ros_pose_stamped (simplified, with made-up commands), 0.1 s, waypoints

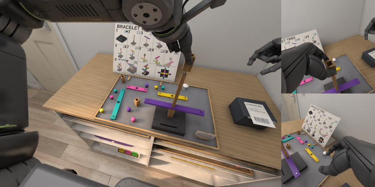R 494 -241 299, -21 45 -87, 91 43 0, 20, tips 13 16 105, 13 62 105, 5 36 62, -9 34 56, -18 33 50. L 433 -36 329, 2 -49 -87, -100 -1 -2, 8, tips 13 -26 104, 13 -55 105, 5 -38 53, -9 -36 47, -18 -35 43. Base. Camera 130 19 494, 65 17 -74, 26 -97 0
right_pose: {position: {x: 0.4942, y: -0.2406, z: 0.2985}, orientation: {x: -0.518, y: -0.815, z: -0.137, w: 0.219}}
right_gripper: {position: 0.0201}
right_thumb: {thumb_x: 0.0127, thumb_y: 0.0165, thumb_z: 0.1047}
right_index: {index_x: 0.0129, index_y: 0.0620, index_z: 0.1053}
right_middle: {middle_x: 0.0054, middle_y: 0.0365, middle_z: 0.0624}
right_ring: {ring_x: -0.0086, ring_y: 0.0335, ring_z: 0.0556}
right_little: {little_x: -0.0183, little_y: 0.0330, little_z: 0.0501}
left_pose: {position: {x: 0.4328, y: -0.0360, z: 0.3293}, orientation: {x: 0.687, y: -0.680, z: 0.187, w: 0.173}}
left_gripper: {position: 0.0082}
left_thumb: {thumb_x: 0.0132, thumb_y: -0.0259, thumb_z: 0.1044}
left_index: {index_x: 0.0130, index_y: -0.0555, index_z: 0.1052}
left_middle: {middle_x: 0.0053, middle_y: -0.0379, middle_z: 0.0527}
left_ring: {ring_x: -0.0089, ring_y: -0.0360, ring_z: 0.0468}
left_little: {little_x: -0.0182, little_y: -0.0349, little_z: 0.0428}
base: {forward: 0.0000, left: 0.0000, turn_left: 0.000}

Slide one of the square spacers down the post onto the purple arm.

right_pose: {position: {x: 0.4941, y: -0.2405, z: 0.2985}, orientation: {x: -0.523, y: -0.812, z: -0.138, w: 0.219}}
right_thumb: {thumb_x: 0.0126, thumb_y: 0.0166, thumb_z: 0.1047}
right_index: {index_x: 0.0129, index_y: 0.0619, index_z: 0.1053}
right_middle: {middle_x: 0.0054, middle_y: 0.0365, middle_z: 0.0619}
right_ring: {ring_x: -0.0086, ring_y: 0.0343, ring_z: 0.0547}
right_little: {little_x: -0.0181, little_y: 0.0329, little_z: 0.0501}
left_pose: {position: {x: 0.4312, y: -0.0357, z: 0.3220}, orientation: {x: 0.694, y: -0.674, z: 0.194, w: 0.161}}
left_gripper: {position: 0.0000}
left_thumb: {thumb_x: 0.0136, thumb_y: -0.0378, thumb_z: 0.1013}
left_index: {index_x: 0.0144, index_y: -0.0436, index_z: 0.1015}
left_middle: {middle_x: 0.0053, middle_y: -0.0379, middle_z: 0.0526}
left_ring: {ring_x: -0.0091, ring_y: -0.0362, ring_z: 0.0465}
left_little: {little_x: -0.0176, little_y: -0.0339, little_z: 0.0438}
base: {forward: -0.0001, left: -0.0001, turn_left: 0.000}
